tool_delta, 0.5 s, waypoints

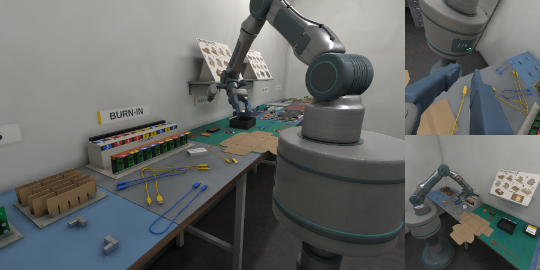R 167 164 953, 13 58 -80, -96 -13 -25, 27. Base. Camera 1177, 0 27 96, 100 0 0

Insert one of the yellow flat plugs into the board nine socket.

R501496499499500500500 B512520527
